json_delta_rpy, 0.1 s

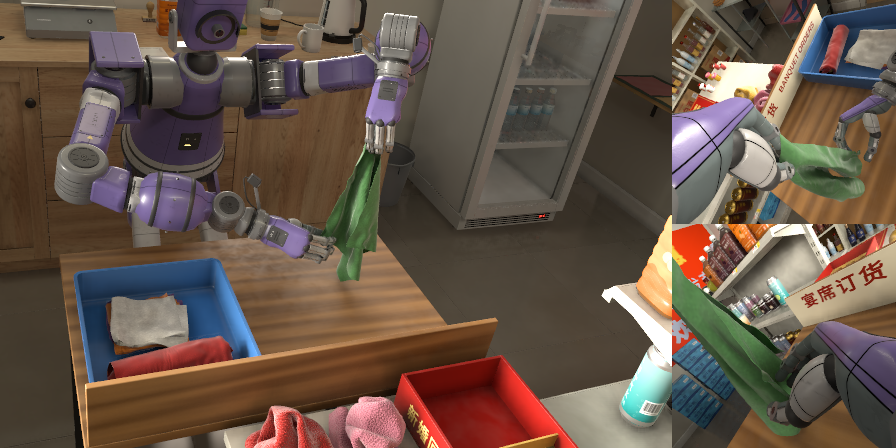R 512 184 121, -25 91 -34, 96 26 0, 26, tips 15 26 124, 21 66 126, 4 67 125, -13 67 122. L 537 249 353, -12 19 -97, -81 55 21, 0, tips 15 -44 123, 21 -56 125, 5 -52 124, -12 -50 122. Base. Camera 1634 -404 927, -75 41 -52, 39 91 16

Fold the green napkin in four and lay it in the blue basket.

{"right": {"grip": 0.18, "thumb": {"thumb_x": 0.1, "thumb_y": 1.2, "thumb_z": 0.0}, "index": {"index_x": 0.0, "index_y": -1.4, "index_z": 0.0}, "middle": {"middle_x": 0.0, "middle_y": -1.2, "middle_z": 0.0}, "ring": {"ring_x": 0.0, "ring_y": -1.4, "ring_z": 0.0}}}
